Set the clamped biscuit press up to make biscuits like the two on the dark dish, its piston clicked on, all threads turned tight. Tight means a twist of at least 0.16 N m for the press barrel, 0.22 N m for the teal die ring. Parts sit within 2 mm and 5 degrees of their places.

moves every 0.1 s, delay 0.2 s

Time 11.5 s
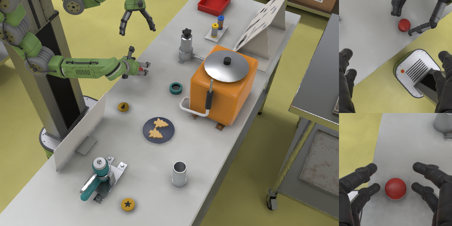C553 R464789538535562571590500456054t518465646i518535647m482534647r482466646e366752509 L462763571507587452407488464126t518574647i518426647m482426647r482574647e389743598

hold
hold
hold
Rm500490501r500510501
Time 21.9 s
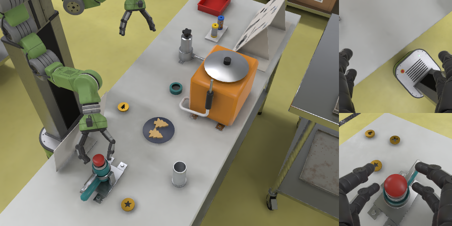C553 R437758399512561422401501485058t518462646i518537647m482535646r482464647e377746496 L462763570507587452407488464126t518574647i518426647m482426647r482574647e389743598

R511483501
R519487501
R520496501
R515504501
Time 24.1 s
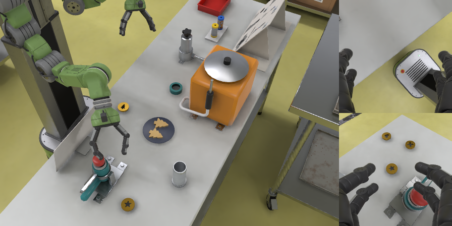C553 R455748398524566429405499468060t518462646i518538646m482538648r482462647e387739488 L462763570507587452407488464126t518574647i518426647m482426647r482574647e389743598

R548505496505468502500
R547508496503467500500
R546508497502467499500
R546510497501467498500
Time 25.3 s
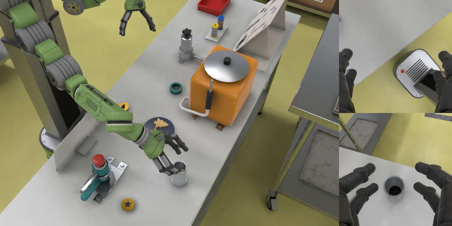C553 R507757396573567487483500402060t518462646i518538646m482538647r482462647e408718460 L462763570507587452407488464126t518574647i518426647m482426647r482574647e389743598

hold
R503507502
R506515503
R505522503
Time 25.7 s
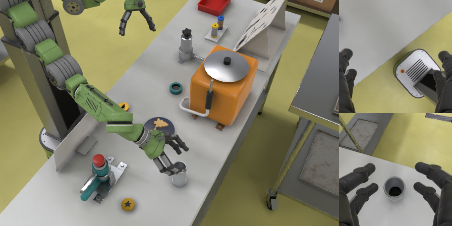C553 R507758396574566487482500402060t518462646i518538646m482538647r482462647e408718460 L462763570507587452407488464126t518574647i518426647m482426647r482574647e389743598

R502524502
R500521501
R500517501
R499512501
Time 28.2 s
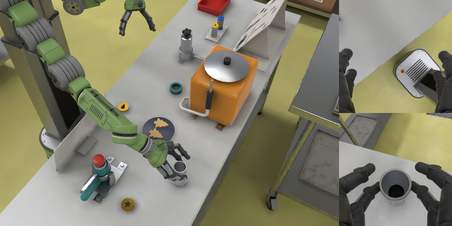C553 R509770396573567487482500402060t518462646i518538646m482529650r482470651e409719461 L462763570507587452407488464126t518574647i518426647m482426647r482574647e389743598

R461465497500512500500e477522516
R456465496500514500500e477519514
R454469495500515500500
R454471494500516500500
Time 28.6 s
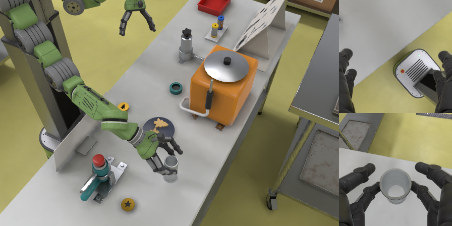C553 R496757395571566476468500405060t518462646i518538646m482529651r482470651e399729468 L462763570507587452407488464126t518574647i518426647m482426647r482574647e389743598

R453472494500516500500
R452472495500516500500
R451472494500516500500
R452473494500515500500
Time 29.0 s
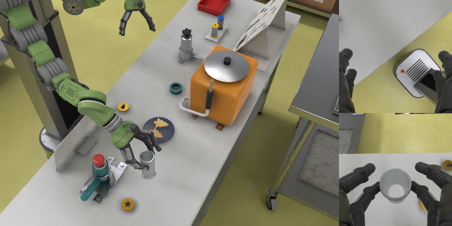C553 R476745392564566460447500415060t518462646i518538646m482529651r482470651e391733473 L462763570507587452407488464126t518574647i518426647m482426647r482574647e389743598

R455475494500513501500
R459478495500511501500
R469483496500508500500
R479488498500505500500
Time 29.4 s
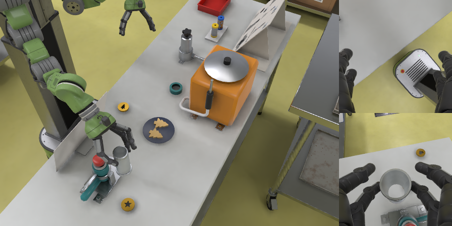C553 R456734389554566448431500428060t518462646i518538646m482529651r482471651e385733476 L462763570507587452407488464126t518574647i518426647m482426647r482574647e389743598

R489494499
hold
hold
hold
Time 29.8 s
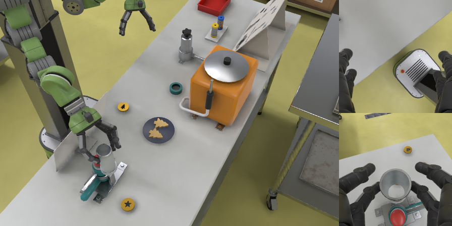C553 R449731388551566445427500432060t518462646i518538646m482529651r482471651e383733476 L462763570507587452407488464126t518574647i518426647m482426647r482574647e389743598

R499498502
hold
R496498505
R491499510501500500500
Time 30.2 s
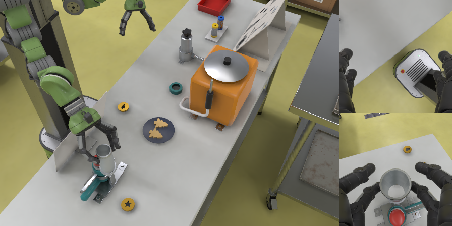C553 R449731388551566445427500432060t518462646i518538646m482529651r482471651e383733476 L462763570507587452407488464126t518574647i518426647m482426647r482574647e389743598

R486499515501500501500
R482499519501500501500
R482500520
R486501517501500500500
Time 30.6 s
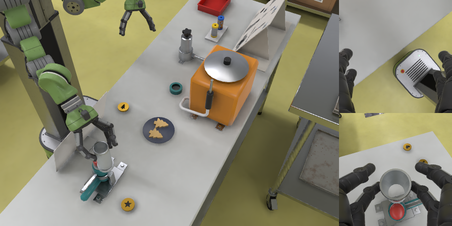C553 R445731392550567445426500432060t518462646i518538646m482529651r482471651e380735480 L462763570507587452407488464126t518574647i518426647m482426647r482574647e389743598

R490502512
R493503507
R496504504
R498504502
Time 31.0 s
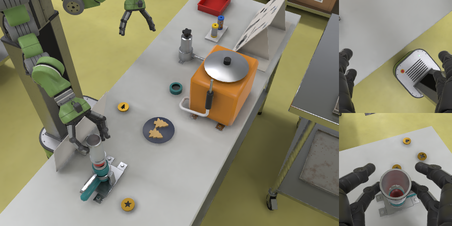C553 R439731398550568446426501432060t518462646i518538646m482529651r482471651e377737484 L462763570507587452407488464126t518574647i518426647m482426647r482574647e389743598

R499503502
hold
hold
R499498501
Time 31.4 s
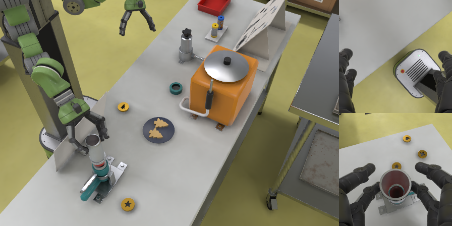C553 R439734399550568446426501432060t518462646i518538646m482529651r482471651e376737485 L462763570507587452407488464126t518574647i518426647m482426647r482574647e389743598

hold
hold
hold
R499498502
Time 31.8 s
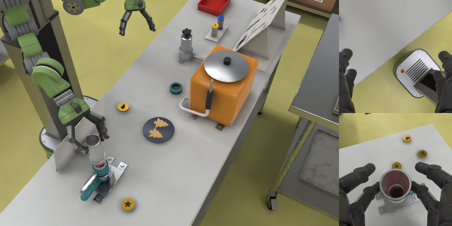C553 R439733399550568446426501432060t518462646i518538646m482529651r482471651e376737485 L462763570507587452407488464126t518574647i518426647m482426647r482574647e389743598

hold
hold
hold
R499499501
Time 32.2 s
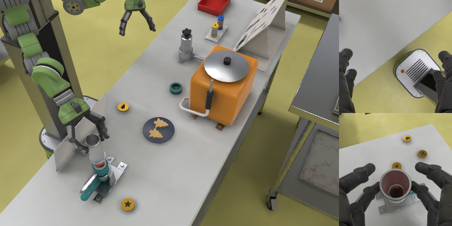C553 R439733399550568446426501432060t518462646i518538646m482529651r482471651e376737485 L462763570507587452407488464126t518574647i518426647m482426647r482574647e389743598

R499500500
R498501500
R498503501
R499504501
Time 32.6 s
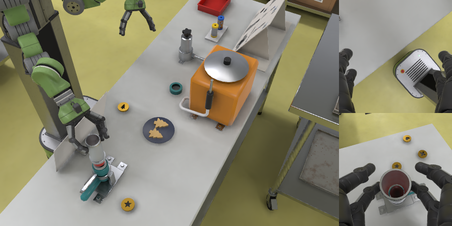C553 R439734398550568446426501432060t518462646i518538646m482529651r482471651e376737485 L462763570507587452407488464126t518574647i518426647m482426647r482574647e389743598

R499504501
R499504501
R499504502
R499504502
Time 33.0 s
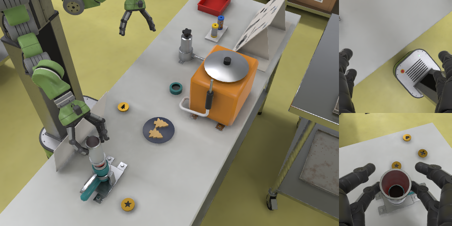C553 R438736398550568446426501432060t518462646i518538646m482529651r482471651e375738486 L462763570507587452407488464126t518574647i518426647m482426647r482574647e389743598

R499504501
R499505501
R499505501
R499504501
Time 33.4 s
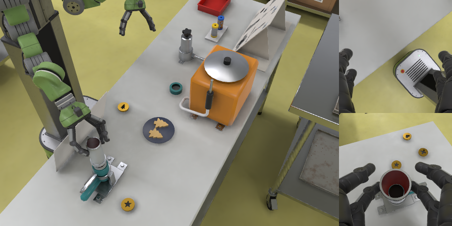C553 R438738398550568446426501432060t518462646i518538646m482529651r482471651e375739487 L462763570507587452407488464126t518574647i518426647m482426647r482574647e389743598

R499504501
R499504502
R499504502e500504501
R499504501e500505500 Le501500500
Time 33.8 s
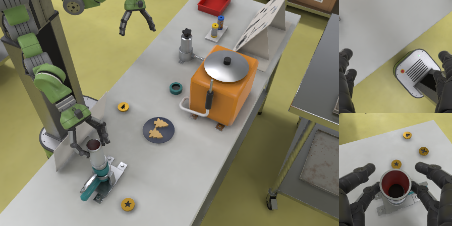C553 R438741398550568446426501432060t518462646i518538646m482529651r482471651e374740488 L462763570507587452407488464126t518574647i518426647m482426647r482574647e389743598

R499502501
hold
hold
hold
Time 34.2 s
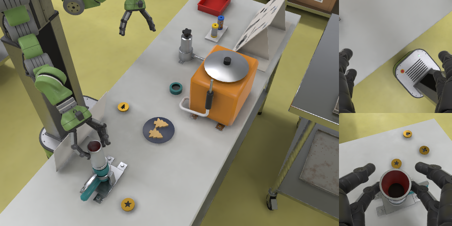C553 R438742398550568446426501432060t518462646i518538646m482530651r482470651e374741488 L462763570507587452407488464126t518574647i518426647m482426647r482574647e389743598

Rm500491499r500509499
Rm500497500r500503500
Rm500501500r500499500
Rt500498500i500502500
Rt500497500i500503500m500502499r500498499
Rt500496500i500504500m500502499r500498499
Rt500495500i500506500m500505499r500495499
Rt500497500i500503500m500505498r500495498
Rt500500501i500501500m500507497r500493497
Rt500503500i500497500
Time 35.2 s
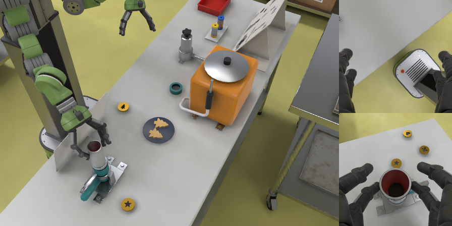C553 R438742398550568446426501432070t518457646i518543647m482534650r482466650e374741488 L462763570507587452407488464126t518574647i518426647m482426647r482574647e389743598

R500499501500500501500t500504500i500496500m500503498r500497498
R500501501504500504500t500504499i500495500r500500499
R500502501508500507500t500503500m500499500
R500503500512500510500
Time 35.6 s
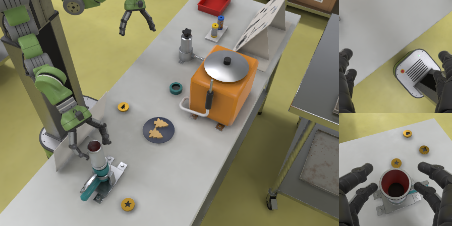C553 R438742399549569447426500432065t518460647i518541647m482539647r482461647e375740487 L462763570507587452407488464126t518574647i518426647m482426647r482574647e389743598

R500504500515500513500
R500504500516500515500
R501504501517500516500
R501505501518500516500
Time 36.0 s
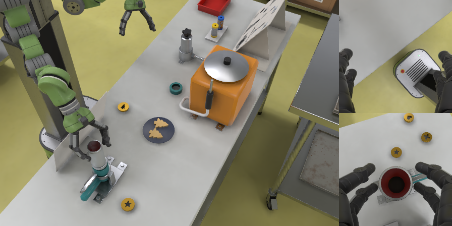C553 R438745399537584461426501432060t518462647i518538647m482538647r482461647e382731477 L462763570507587452407488464126t518574647i518426647m482426647r482574647e389743598

R500505500517500516500
R500504500516500515500
R500504501515500514500
R499503501511500511500
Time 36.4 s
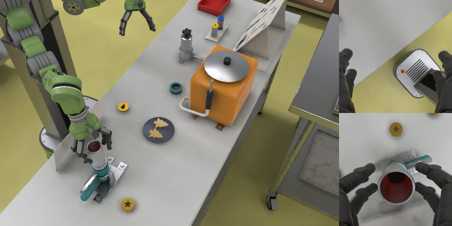C553 R438748399515598484426500432060t518462647i518538647m482538647r482461647e391717466 L462763570507587452407488464126t518574647i518426647m482426647r482574647e389743598

R499502502508496508500e510477489
R499501502504478504500
R500499502501459501500e502498498
R499500502500450500500e501502500
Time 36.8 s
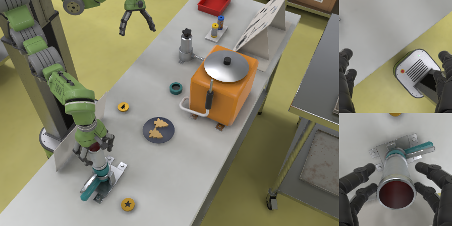C553 R438749399500600500431500428060t518462647i518538647m482538647r482461647e396707461 L462763570507587452407488464126t518574647i518426647m482426647r482574647e389743598

R499499501499448500500e500500500
R499499501500448500500
R500499501500448500500e501501499
R500499501500448500500e500500500
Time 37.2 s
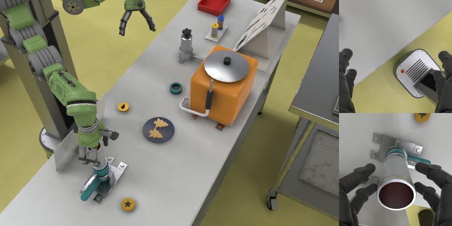C553 R438749400500600500497500400060t518462647i518538647m482538647r482461647e396708461 L462763570507587452407488464126t518574647i518426647m482426647r482574647e389743598

R500499501500448500500e500500500
R499499501500448500500e500500500
R499499501500448500500e500500500
R499499501500448500500e500499500
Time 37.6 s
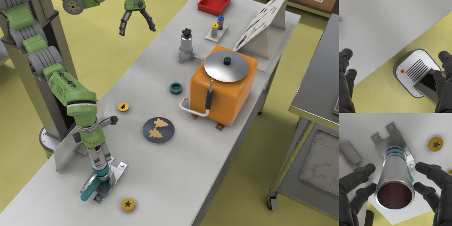C553 R438750400500600500567500426060t518462647i518538647m482538647r482461647e396708461 L462763570507587452407488464126t518574647i518426647m482426647r482574647e389743598

R500499501500448500500
R500499501500448500500e501501500
R499499502500448500500e500498501
R499499502500448500500e500497501 Le500500500
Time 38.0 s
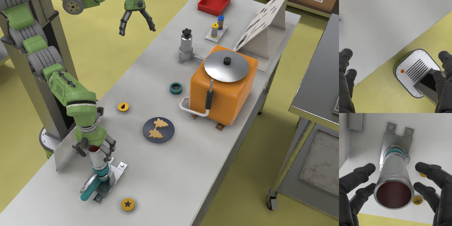C553 R438750399500600500600500494060t518462647i518538647m482538647r482461647e396708460 L462763570507587452407488464126t518574647i518426647m482426647r482574647e389743598

R499499501500448500500
R499499501499448500500e501501500 Le501502500
R499499501499448500500
R500499502500448500500e501499500 Le501502500
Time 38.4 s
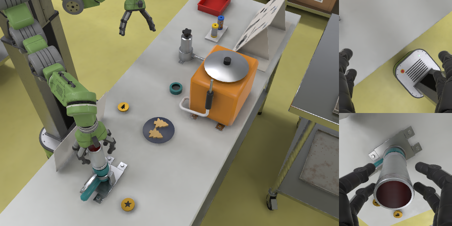C553 R438750399500600500575500566060t518462647i518538647m482538647r482461647e396708461 L462763570507587452407488464126t518574647i518426647m482426647r482574647e389743598

R500499501500448500500
R500499501500448500500
R499499501500448500500
R499498501499448500500
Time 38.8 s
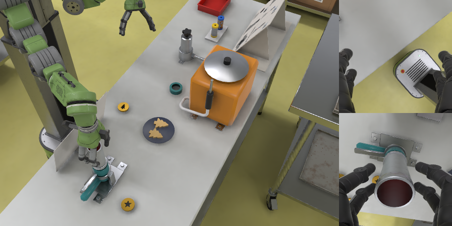C553 R438750399500600500508500600060t518462647i518538647m482538647r482461647e396709460 L462763570507587452407488464126t518574647i518426647m482426647r482574647e389743598

R499499502499448500500
R499499502500448500500
R499499501500448500500
R499499501500448500500
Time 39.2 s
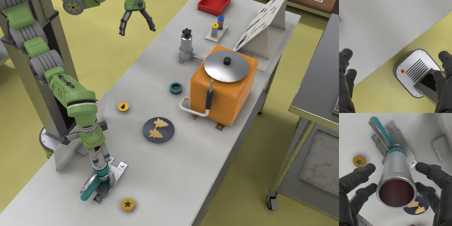C553 R438750400500600500436500577060t518462647i518538647m482538647r482461647e397712459 L462763570507587452407488464126t518574647i518426647m482426647r482574647e389743598

R499499502500452500500
R500499501500470500500
R500499501499489500500
hold
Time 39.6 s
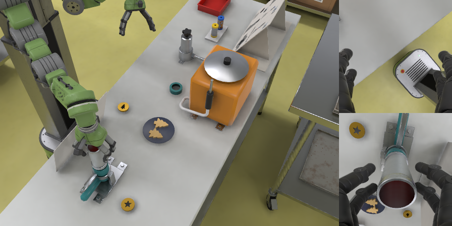C553 R438750400500600500401500516060t518462647i518538647m482538647r482461647e397715459 L462763570507587452407488464126t518574647i518426647m482426647r482574647e389743598

hold
Rt500503500i500497500m500497500r500503500
Rt500508500i500492500m500491500r500508500
Rt500512500i500488500m500488500r500512500
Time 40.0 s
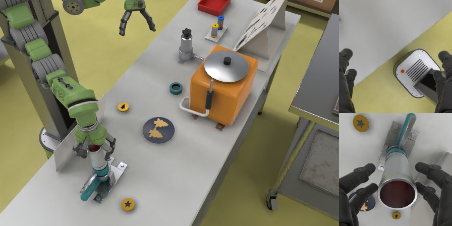C553 R438750400500600500401500512059t518463647i518538647m482538647r482462647e397715459 L462763570507587452407488464126t518574647i518426647m482426647r482574647e389743598

Rt500512500i500488500m500488500r500512500
Rt500507500i500489500m500493500r500512500
Rt500504499i500494499m500493498r500506499
Rt500506498i500490497m500489496r500508497
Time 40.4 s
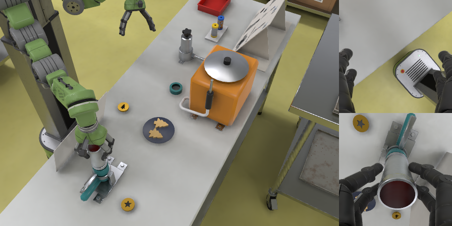C553 R438750399500600500401500512034t518476647i518526647m482526647r482475647e397715459 L462763570507587452407488464126t518574647i518426647m482426647r482574647e389743598

Rt500510496i500485494m500483494r500513495
R500498501500504500500i500485495
R500498501500523500500e499490502 Le501501500
R500499501500544500500
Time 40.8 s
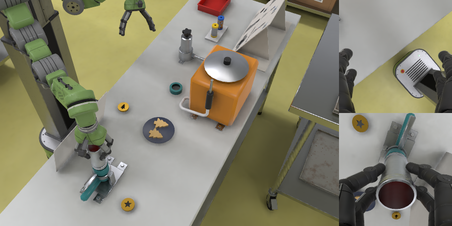C553 R438750399500600500401500514029t519478645i518523646m482523646r482478645e397715459 L462763570507587452407488464126t518574647i518426647m482426647r482574647e389743598

R499499500500554499500
R499499500500556499500
R499499500500556500500
R499499500500556500500
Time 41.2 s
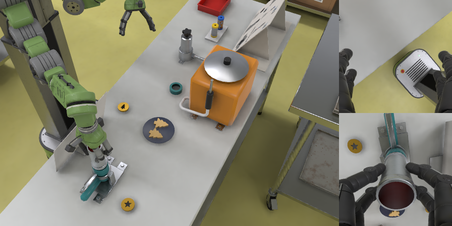C553 R438750399500600500435500576029t519478645i518523646m482523646r482479645e396710460 L462763570507587452407488464126t518574647i518426647m482426647r482574647e389743598

R498499501500556500500
R498499501500556500500
R498499501500556500500
R498499501500556500500
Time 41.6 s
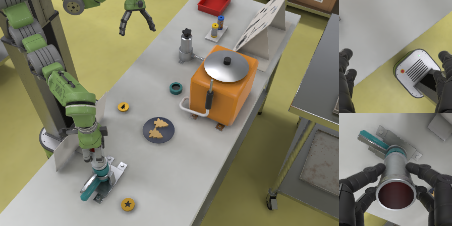C553 R437750399500600500513500599029t519478645i518523646m482523646r482478645e395706461 L462763570507587452407488464126t518574647i518426647m482426647r482574647e389743598

R498499502500556500500
R498499502500556500500
R498499502500556500500e499493502
R498499503500556500500
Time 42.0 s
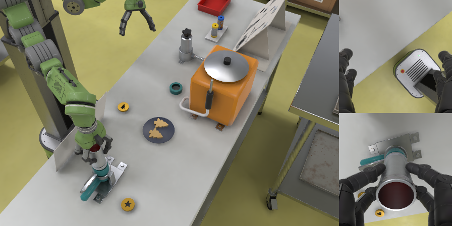C553 R437750399500600500582500557029t519478645i518523646m482523646r482478645e394701462 L462763570507587452407488464126t518574647i518426647m482426647r482574647e389743598

R498499503500555500500e500500501
R498499503500555500500
R499499503500556500500e501502500
R499499504500556500500e501502500
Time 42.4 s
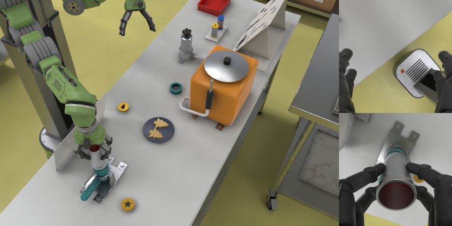C553 R437750400500600500598500479029t519478645i518523646m482523646r482479645e394699463 L462763570507587452407488464126t518574647i518426647m482426647r482574647e389744598

R499499504500556500500e501501500
R500499503500556500500e501500500
R500499503500556500500e501501500
R500499503500555500500e501501500
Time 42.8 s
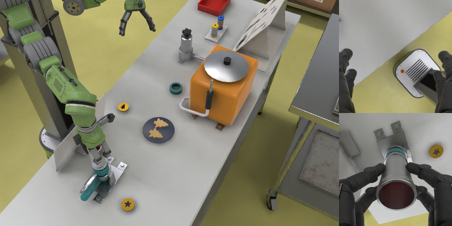C553 R437750400500600500550500413029t519478645i518523646m482523646r482479645e394700463 L462763570507587452407488464126t518574647i518426647m482426647r482574647e389744598

R500499503500555500500e501501500
R501499503500556500500e501499500
R501499502500556499500e501500499
R501499502500556499500e501502499
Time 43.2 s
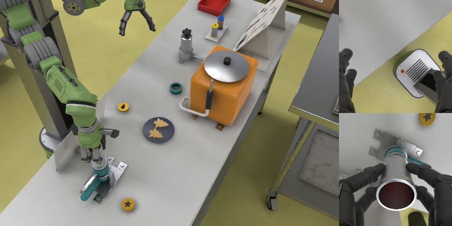C553 R437751400500600500470500405029t519478645i518523646m482523646r482479645e394700463 L462763570507587452407488464126t518574647i518426647m482426647r482574647e389744598

R501499502500556500500e501500499
R501499501500554500500
R501499501500548500500e501497500
R500499501500539500500
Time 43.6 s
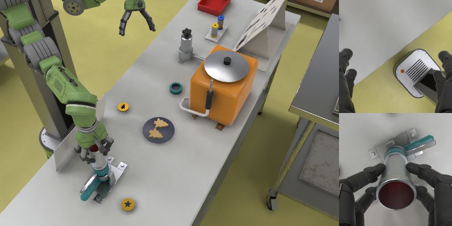C553 R438751400500600500410500457029t519478645i518523646m482523646r482479645e394699463 L462763570507587452407488464126t518574647i518426647m482426647r482574647e389744598

R500499501500523500500
hold
hold
hold
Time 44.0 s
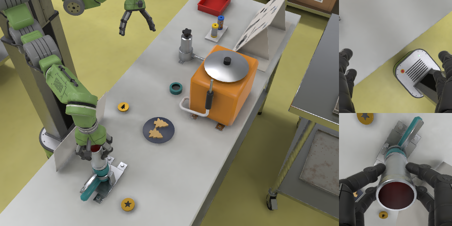C553 R438751400500600500400500493029t519478645i518523646m482523646r482479645e394698463 L462763570507587452407488464126t518574647i518426647m482426647r482574647e390744598

Rt500504499i500493498m500492498r500506498
Rt500499500i500499500m500499500r500501500
Ri500501500m500501500r500499500
Rt500499500i500501500m500501500r500499500
Rt500498500i500502500m500502500r500498500
R500499502t500497500i500502500m500502500r500497500
Rt500495500i500505500m500505500r500494500
Rt500495501i500505500m500505500r500494501
Rt500496501i500504500m500503500
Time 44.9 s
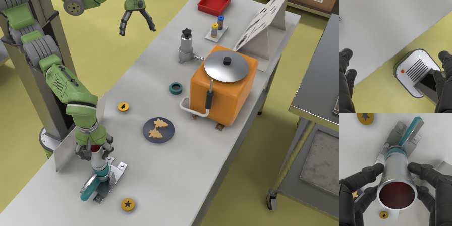C553 R438751400500600500400500493037t519475646i518527646m482527646r482475646e395698463 L462763570507587452407488464126t518574647i518426647m482426647r482574647e390744598

Ri500501500r500497501
R499499501500489500500
R499499501500468500500t500499500e501510499 Le501499500
R499499501500452500500
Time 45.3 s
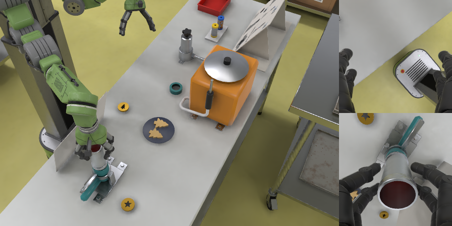C553 R438751400500600500400500491045t519470646i518531646m482531646r482470647e395698463 L462763570507587452407488464126t518574647i518426647m482426647r482574647e390744598

R499499501500447500500
R499499501500447500500
R499499501500448500500
R499499501500447500500
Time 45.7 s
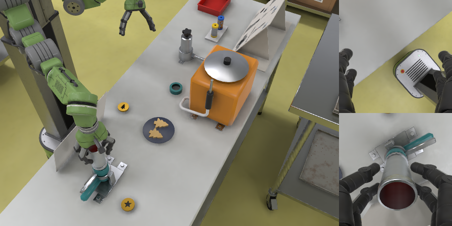C553 R438750400500600500429500430046t519469646i518531646m482531646r482469647e395702462 L462763570507587452407488464126t518574647i518426647m482426647r482574647e389744598

R499499501500447500500
R500499501500447500500
R499499501500447500500
R499499502500447500500
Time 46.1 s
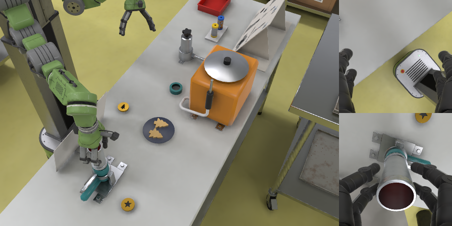C553 R438751400500600500499500400046t519469646i518531646m482531646r482469647e395706461 L462763570507587452407488464126t518574647i518426647m482426647r482574647e389744598

R499499502500448500500
R500499501500448500500
R499499501500447500500e501501498
R499499501500447500500
